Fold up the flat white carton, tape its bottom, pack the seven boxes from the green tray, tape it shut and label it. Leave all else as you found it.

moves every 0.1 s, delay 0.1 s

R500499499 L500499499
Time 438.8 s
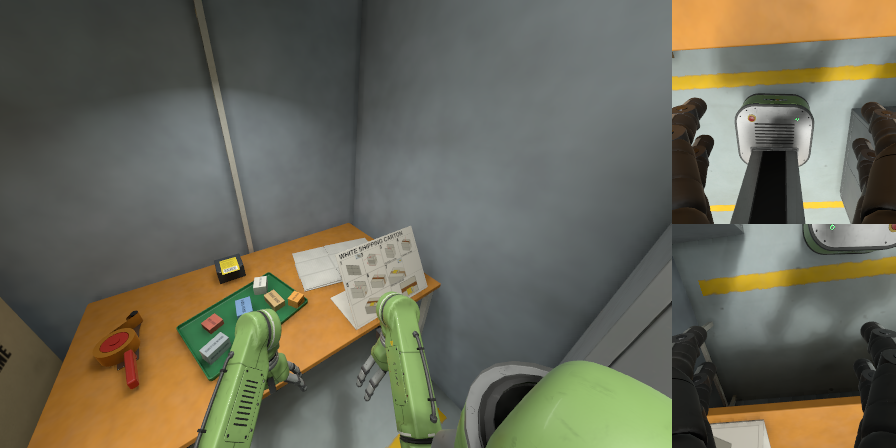C528 R534667339500600500411500454126t518426647i518574647m482574647r482426647e536632266 L459667327500600500589500546126t518574647i518426647m482426647r482574647e452620252 E472528

E510507
E535525
E567548
E591565
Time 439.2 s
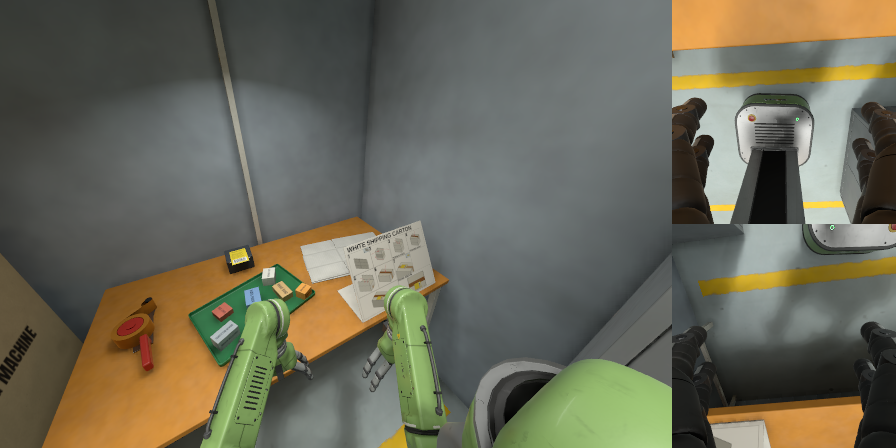C531 R541666336500600500408500460126t518426647i518574647m482574647r482426647e538630264 L466666330500600500592500540126t518574647i518426647m482426647r482574647e454619255 E476531

E596569
E579557
hold
hold
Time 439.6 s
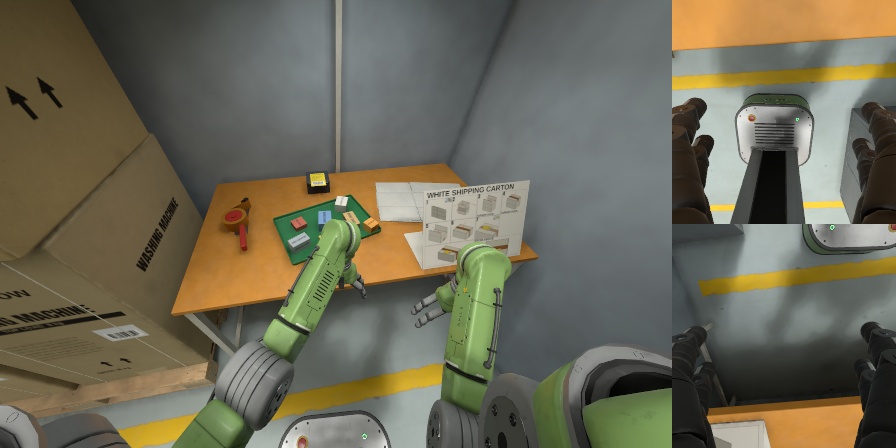C546 R577660315500600500400500496126t518426647i518574647m482574647r482426647e549625249 L505660337500600500600500504126t518574647i518426647m482426647r482574647e467613272 E497546

hold
hold
hold
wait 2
R518505494497499491500 L498504508507505505500t500495500i500505500m500505500r500495500
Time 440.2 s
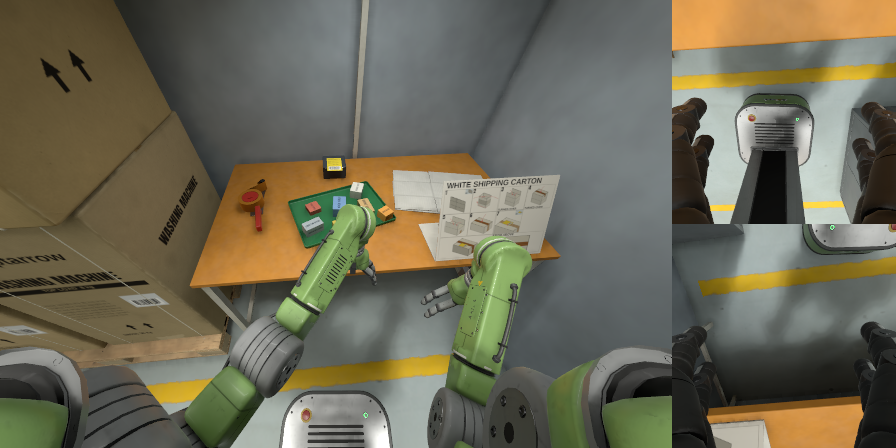C548 R581659312500600500400500501126t518426647i518574647m482574647r482426647e550624247 L510659337500600500600500499126t518574647i518426647m482426647r482574647e469612274 E500548

R537509488493498482500e500502501 L498508518514511511500t500490500i500510500m500510500r500490500
R551509485490496475500e500500499 L500507526519516515500t500488500i500512500m500512500r500488500
R559504485489495472500e500503500 L503503531522518517500t500490500i500511500m500511500r500489500e506504498
R562498488489494469500e500503501 L506499534524520517500t500493500i500511500m500511500r500489500e510511494
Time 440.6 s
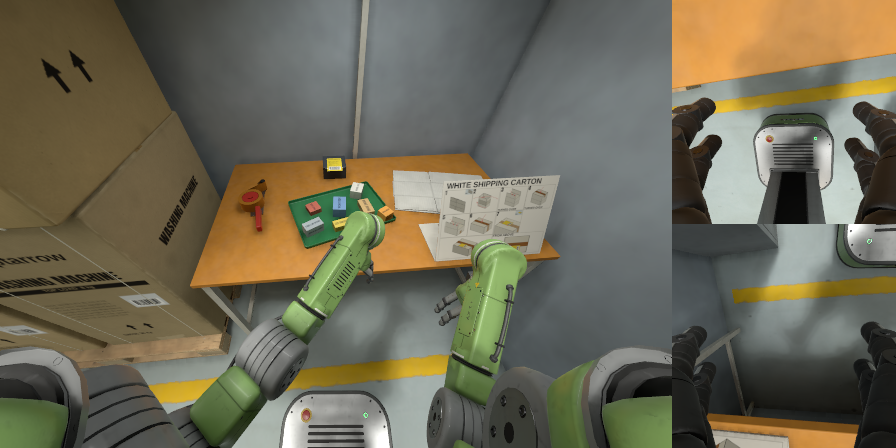C548 R595663308521598492402520497126t518426647i518574647m482574647r482426647e550625247 L510662344488598517598514487113t518565647i518435647m482435647r482565647e471614273 E500548

R562490491490493468500 L510493535525521517500t500495500i500511500m500511500r500489500
R560483495490492468500 L515487536526522516500t500495500i500511500m500511500r500489500
R559476500490490467500 L520483536527522516500t500494500i500511500m500511500r500489500
R555470506491488467500 L526479534527523515500t500493500i500511500m500511500r500489500
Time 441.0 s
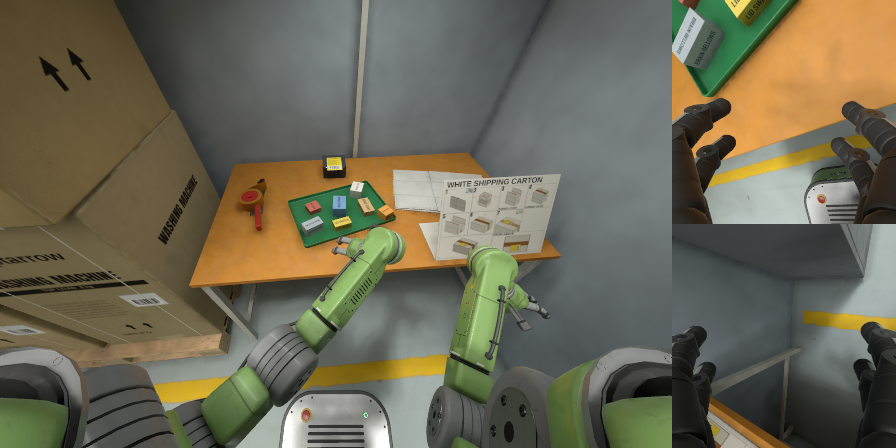C548 R622658304560578482420557482126t518426647i518574647m482574647r482426647e550626248 L513659360477582553585544470092t518556647i518448647m482448647r482552647e475617271 E500548

R551466512492487467500 L532475531527525515500t500492500i500511500m500511500r500489500
R546462520492485468500 L539472527526526514500t500491500i500512500m500512500r500488500
R542460526492483469500 L544471523526527513500t500491500i500512500m500512500r500488500
R536459533493480470500 L548471519526528513500t500491500i500505500m500505500r500495500
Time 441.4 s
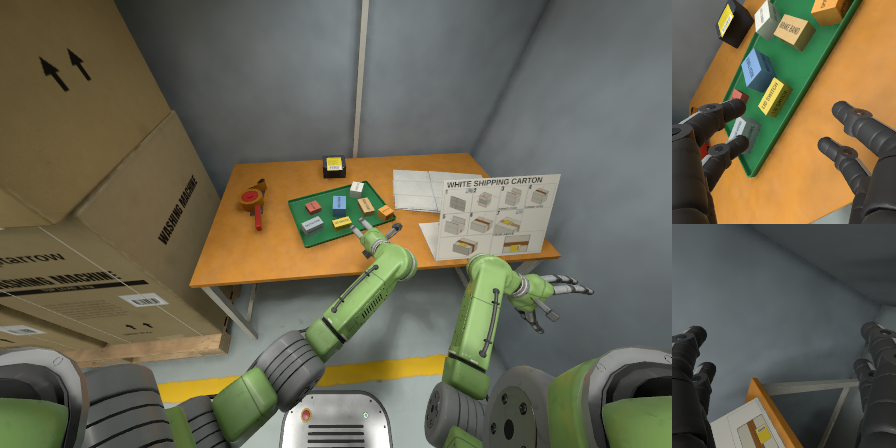C548 R645644309590541487457582461126t518426647i518574647m482574647r482426647e551631250 L527648374486551585561572466070t518547647i518461647m482461647r482539647e478621270 E500548

R530459538494478471500 L552471513526529512500t500491500i500505500m500505500r500495500
R523461544495476473500 L556472506524530512500t500489500
R518463548494474475500 L558474501523532512500t500492499i500515497m500515497r500485497
R512466552494471478500 L558478494523533511500t500499500i500502500m500502500r500498500
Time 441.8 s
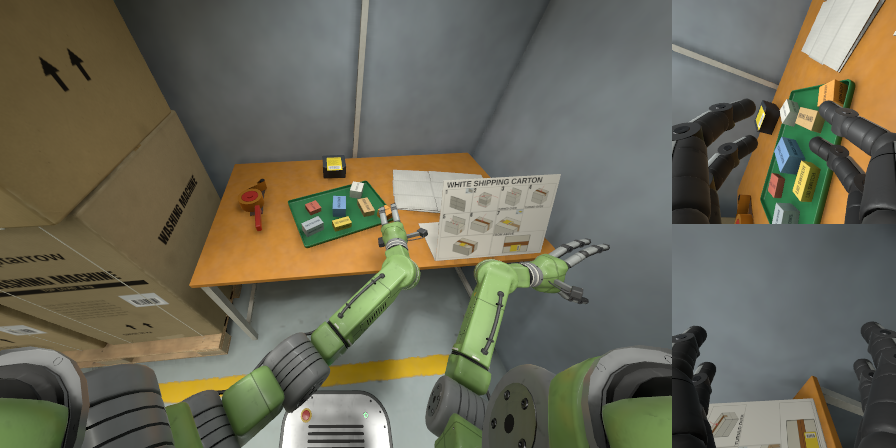C548 R659627325599503513504585447126t518426647i518574647m482574647r482426647e554635253 L549636380516519597534591476051t518535647i518468647m482468647r482532647e480624270 E500548

R507469554494468480500 L558481488522535511500t500497499i500503499m500503499r500497499
R501472554493465483500 L557485480520536512500t500498500i500494501m500494501r500506501
R496475551492464485500 L553487474519537512500t500498500
R492476544491463487500 L547491467518538513500
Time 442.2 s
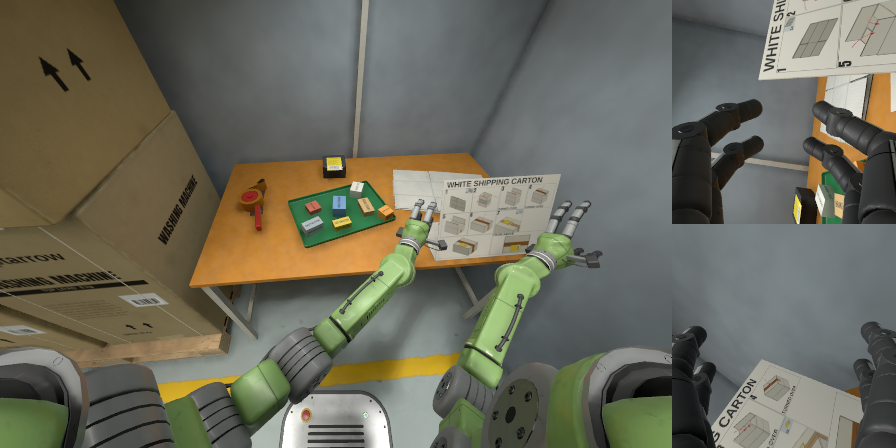C548 R662614348582480554549572452126t518426647i518574647m482574647r482426647e560635257 L575628376558498581511599495041t518530646i518473646m482473646r482527646e481625273 E500548

R488478537489462489500 L540493462517539514500
R483480528485462491500 L532496458516539516500
R480481518481462492500 L525498454516539517500
R480483506476464492500e524476507 L516500452516538520500e509471522
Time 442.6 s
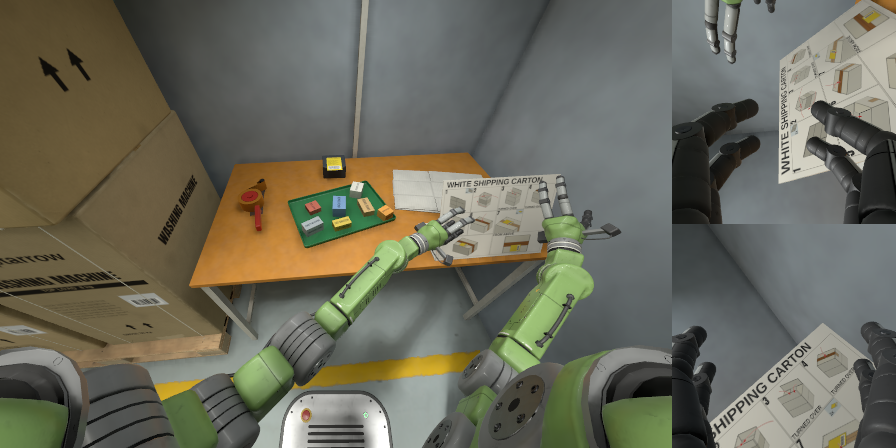C548 R657605366541481589579556476126t518426647i518574647m482574647r482426647e571624262 L594625360592498539494598519044t518530647i518470647m482470647r482530647e483619279 E500548

R480484495471467491500e540459511 L509501452517537522500e506480514
R483485483466471489500 L501499454518536523500
R486482473462475487500 L494500456519535525500
R492480463460482484500e520466508 L489497462520531525500e517457514
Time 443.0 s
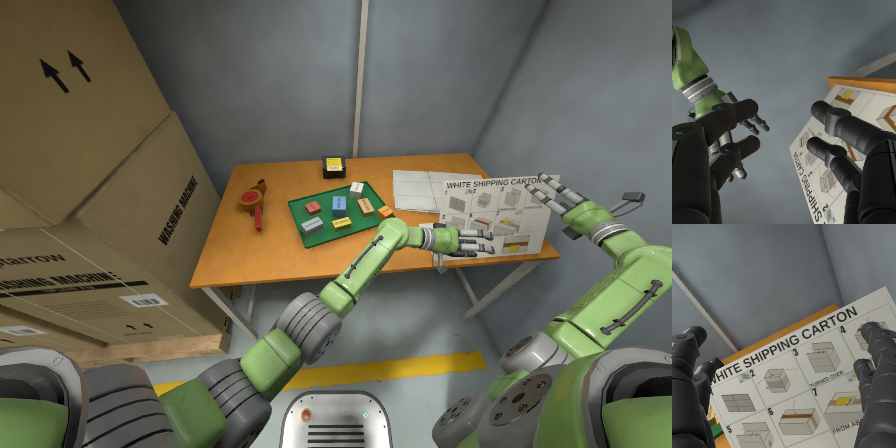C548 R648601366496516599592540497126t518426647i518574647m482574647r482426647e586609265 L598627339597523492484586548044t518530647i518470647m482470647r482530647e486612286 E500548

R498474457460487480500e518481509 L486494467521528524500e518459508
R505467453460493477500 L485490473522525523500
R509461455463497477500 L485488479521521522500
R506469470476499485500 L490489488514513514500
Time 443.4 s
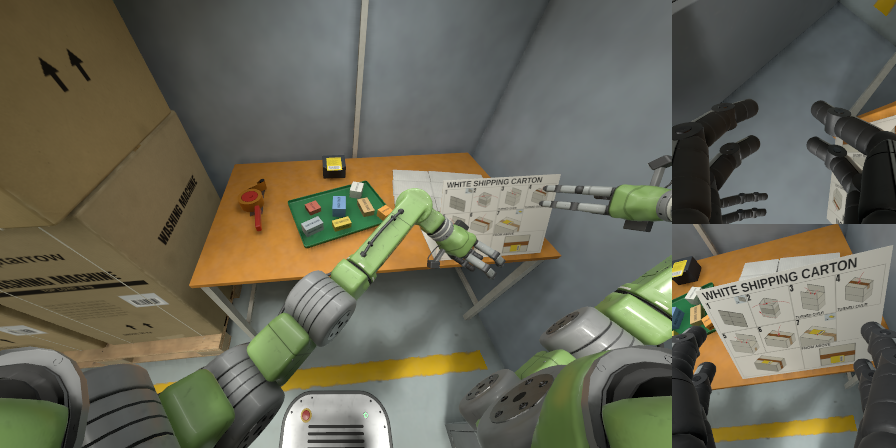C548 R646592349491567573599514500126t518426647i518574647m482574647r482426647e596592271 L593626325575558469484562577044t518530647i518470647m482470647r482530647e492597288 E500548

R501487487490500494500 L494495495505506506500
L498499499
hold
hold
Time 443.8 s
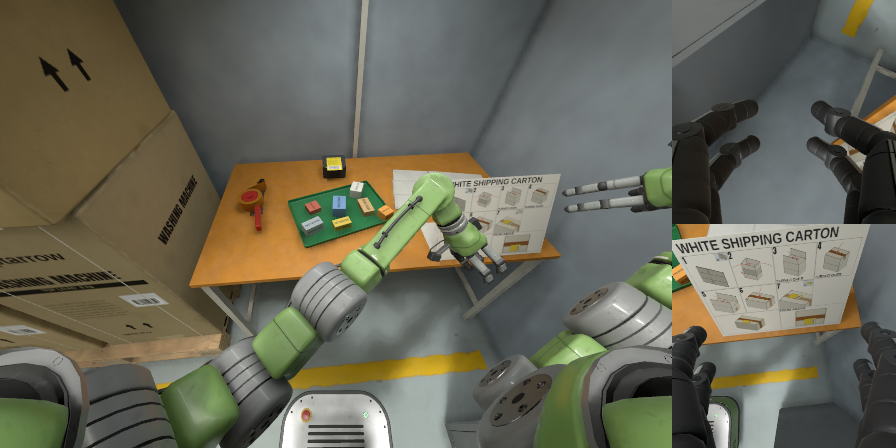C548 R648585342501582558600500499126t518426647i518574647m482574647r482426647e596581273 L590624322563571469486550586044t518530647i518470647m482470647r482530647e495591289 E500548

R498499498
L498498497
L498498496
L498498497
